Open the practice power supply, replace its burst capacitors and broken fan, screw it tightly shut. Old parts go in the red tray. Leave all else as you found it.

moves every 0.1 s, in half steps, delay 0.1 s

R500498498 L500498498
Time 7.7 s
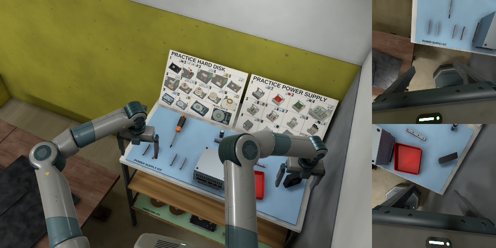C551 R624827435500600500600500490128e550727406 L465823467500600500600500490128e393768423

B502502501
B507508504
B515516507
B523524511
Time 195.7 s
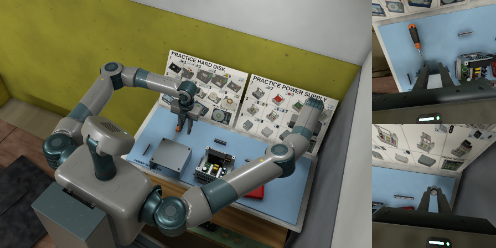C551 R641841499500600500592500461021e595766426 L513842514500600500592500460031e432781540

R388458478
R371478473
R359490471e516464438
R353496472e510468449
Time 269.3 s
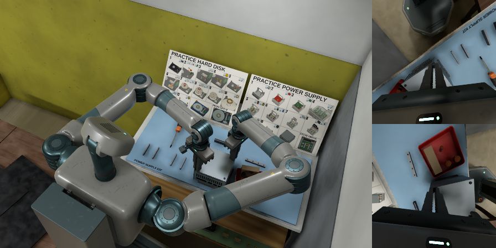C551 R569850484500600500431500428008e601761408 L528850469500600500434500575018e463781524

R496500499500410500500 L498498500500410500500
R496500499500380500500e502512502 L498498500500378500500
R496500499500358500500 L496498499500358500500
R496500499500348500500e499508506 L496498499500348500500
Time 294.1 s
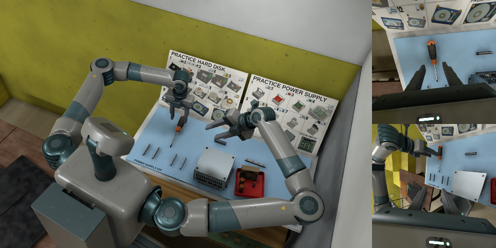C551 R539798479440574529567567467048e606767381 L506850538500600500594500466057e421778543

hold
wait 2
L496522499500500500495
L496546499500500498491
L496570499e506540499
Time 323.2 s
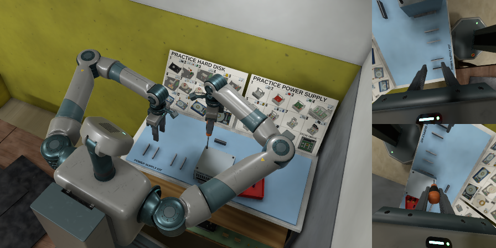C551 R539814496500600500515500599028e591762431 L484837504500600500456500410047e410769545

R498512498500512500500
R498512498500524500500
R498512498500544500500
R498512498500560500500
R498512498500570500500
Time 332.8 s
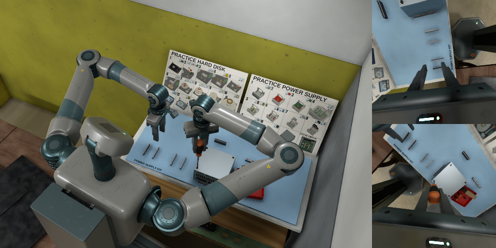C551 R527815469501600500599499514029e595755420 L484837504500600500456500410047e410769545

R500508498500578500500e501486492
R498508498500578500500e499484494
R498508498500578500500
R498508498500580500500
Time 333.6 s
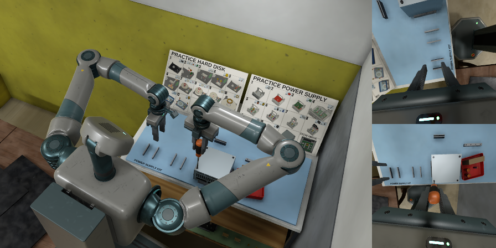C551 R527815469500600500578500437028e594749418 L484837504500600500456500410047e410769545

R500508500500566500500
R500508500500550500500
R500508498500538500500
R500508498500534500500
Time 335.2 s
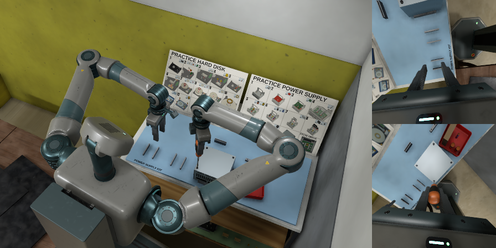C551 R527815469501600500520500402028e593745416 L484837504500600500456500410047e410769545

hold
R498498498
R498496498
R498482500
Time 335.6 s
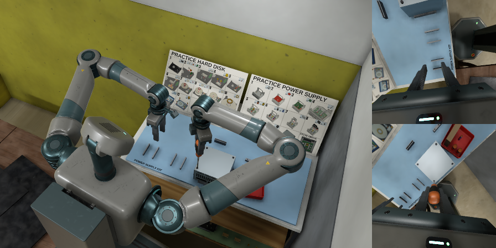C551 R527815469500600501525500403028e593745416 L484837504500600500456500410047e410769545

R498466500
R497462504504494503500
R496468510509486508500
R495486519518476515500
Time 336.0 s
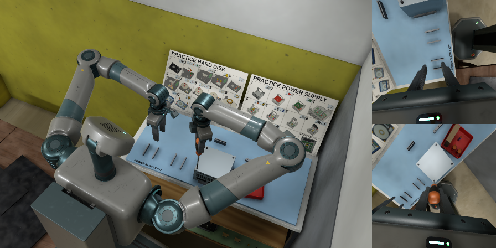C551 R527810469500600501526501404028e593743415 L484837504500600500456500410047e410769545

R494502527525466520500 L500498498
R492514535534454528500 L509490493497500493500
R491518541539444533500 L522480489492500485500
R488520547545436538500 L539464482486500471500
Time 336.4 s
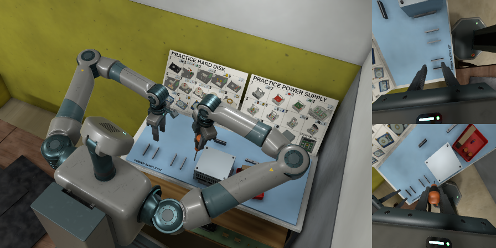C551 R526811474487598513543518412028e599753407 L485837503502600499456500410047e409769545

R488518549548434538500 L555452474480500460500
R488518547547436538500 L568438468476500449500
R489516541543442533500 L576428466473500443500
R490512535538450528500 L581422465471500439500
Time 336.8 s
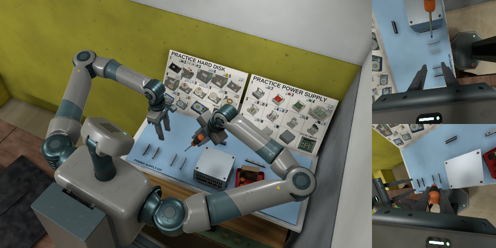C551 R524814481460588527563547439028e605770397 L493830500522597489456500410047e402772546

R491510529531458523500 L583418465470500438500
R493506521523468518500 L578422466471500441500
R494504513516478513500 L572432467474500447500e471554501
R495502505511486508500e503518496 L566462468480500458500e496552499
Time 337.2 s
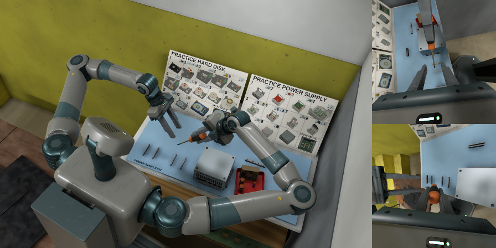C551 R524816486443577529567564462028e606779395 L506818494551582475456500410047e396780546

L562492470486500471500e516548499
R498498500 L555520472e535544498
L547534475e539536498
L540538478
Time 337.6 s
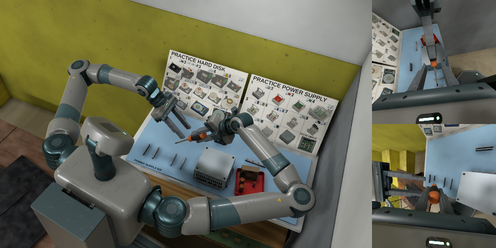C551 R523816486440574529567567468028e606780394 L516816490563572469456500410047e400786546

L531536481
L520524487
hold
hold
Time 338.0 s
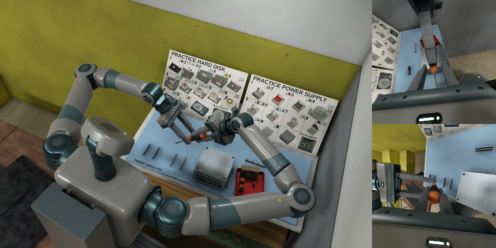C551 R523816486440574529567567468028e606780394 L521821487563571469456500410047e404789546

L498500498
hold
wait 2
L498498498500500498460
L498498500500500498460
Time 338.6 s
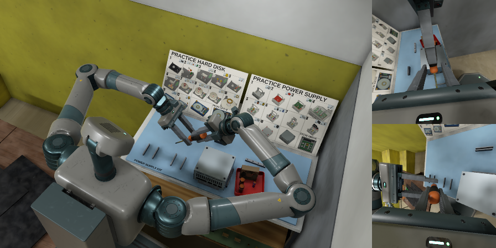C551 R523816486440574529567567468028e606780394 L521822487563571469456500410047e405790546

L498498500500500500460
L496498497500500500490
L496498497500500500490
L496498497500500500490
hold
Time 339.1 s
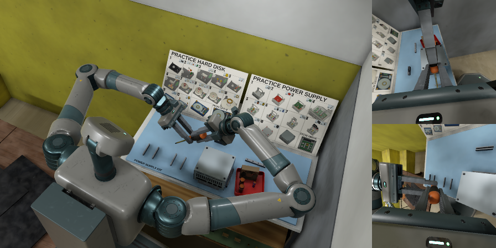C551 R523816486440574529567567468028e606780394 L522822487563571469456500410026e404790546

hold
hold
L498498498
hold
hold
R498498500500502500519
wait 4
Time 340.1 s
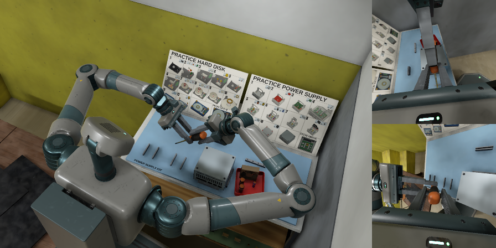C551 R523816486440574529567567467047e606780394 L522822487563571469456500410026e405790546

hold
R507484493
R520470487
R535452481
R544440477 L496498499
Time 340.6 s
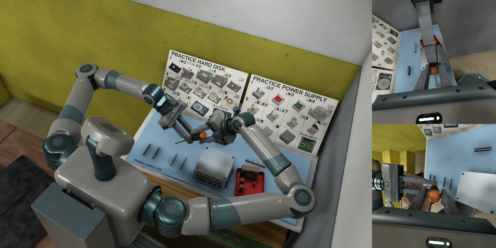C551 R526813485440574530567567467047e606779392 L522822487563571469456500410026e405790546

R549434474 L495502507499492506500
R549432474 L491508519498484514500
R542442476 L488514537496470526500
R533454481 L484520550494460538500
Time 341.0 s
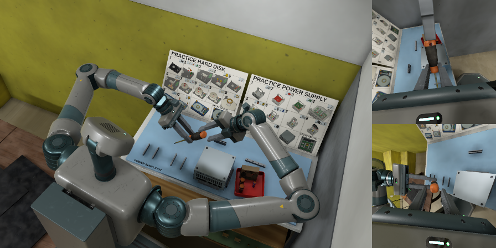C551 R534803481440574530567567467047e607776386 L521823490561574473462497407026e405788546

R520470487 L478526561494450548500
L475530569493442554500
L472532574493438556500
L469530576493436556500
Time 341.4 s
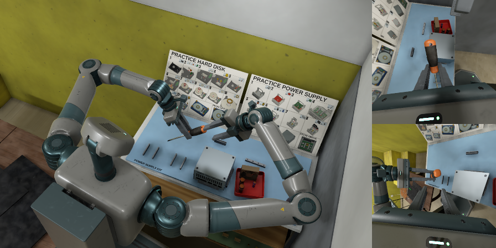C551 R537799480440574529567567467047e607775384 L518828500545588485493486401026e411780545

L469530576493434554500
L469530576494430550500e548460490
L469530578493428543500e536470492
L471530580494424538500
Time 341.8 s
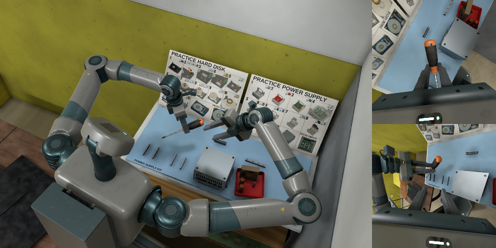C551 R537799480440574529567567467047e607775384 L514833512523597493533486407026e418774544

L470528582495422532500
L472530583497420528500
L474530585498418522500
L476532583501418518500
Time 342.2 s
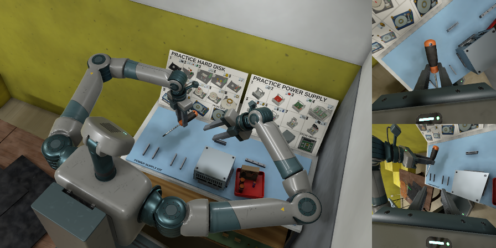C551 R537799480440574529567567467047e607775384 L510838525509600497570492430026e420773543

L477540577501424516500
L479554566502434512500e508518499
L484574546501452508500
L489592529501470504500
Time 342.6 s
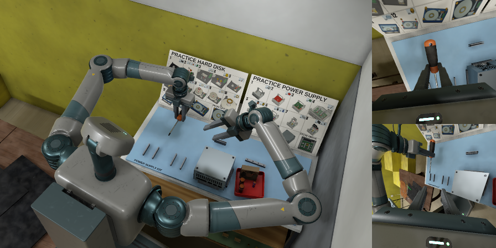C551 R537799480440574529567567467047e607775384 L507846536501600499592499461026e421775543

L494604513500484502500
L497606506
L498594500
L498576498e507540497
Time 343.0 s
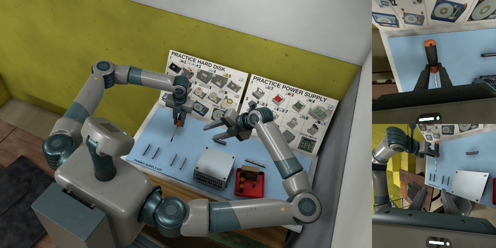C551 R537799480440574529567567467047e607775384 L507862538500600499594500467026e422785543

Re499494504 L496554497e507528497
L498534500
L496518499
hold
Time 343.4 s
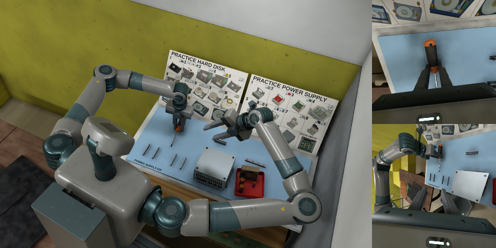C551 R537799480440574529567567467047e607774384 L507870538500600499594499467026e422788543

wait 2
L498498500
hold
L498498500500500500521
hold
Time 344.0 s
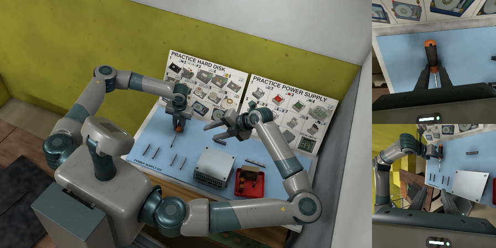C551 R537799480440574529567567467047e607774384 L507870538500600499594499467035e422789543

hold
hold
L498494500
L498476500
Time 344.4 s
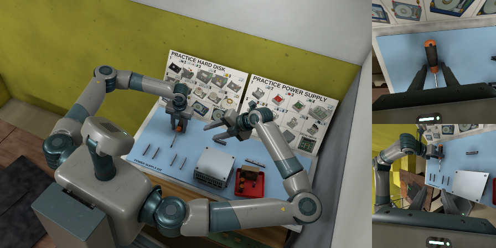C551 R537799480440574529567567467047e607774384 L507870538500600499594500467047e422788543

L498452500
L496422499
L496402497
L496388497
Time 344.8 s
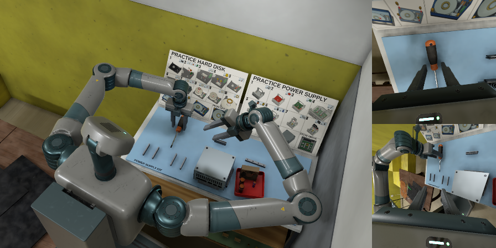C551 R537799480440574529567567467047e607774384 L507861538500600499594499467047e422784543

L498382498e502432498
L498382500
L496386499
L496402499
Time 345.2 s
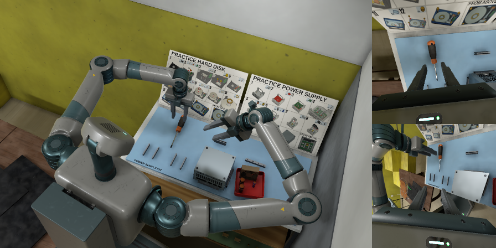C551 R537800480440574529567567467047e607774384 L507843538501600499594499467047e421773543

L496422499
L496450499
hold
hold
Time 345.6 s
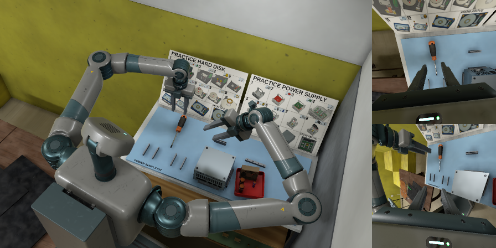C551 R537799480440574529567567467047e607774384 L506833538500600499594499467047e421768543

hold
hold
hold
hold
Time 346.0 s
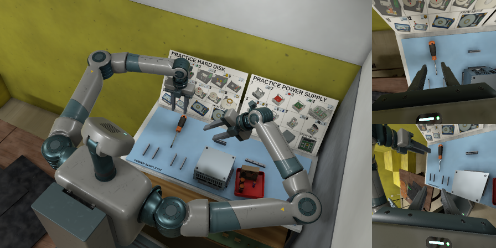C551 R537799480440574529567567467047e607774384 L506833538500600499594499467047e421768543

hold
hold
hold
hold
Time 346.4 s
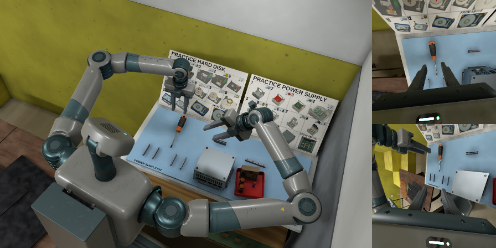C551 R537799480440574529567567467047e607774384 L506833538500600499594499467047e421768543

done
